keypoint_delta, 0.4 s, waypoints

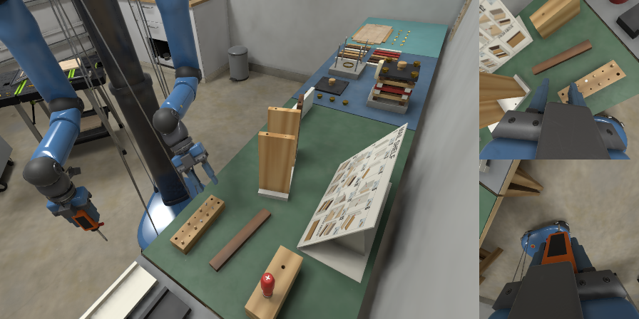R -530 654 432, 0 100 1, -96 0 -29, 46. L -139 583 495, 45 79 -43, -89 37 -26, 40. Base. Camera 1557, -5 70 71, 100 7 0

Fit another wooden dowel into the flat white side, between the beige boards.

R502497503490501497508500503 L502499504499500498499501499 B516479508
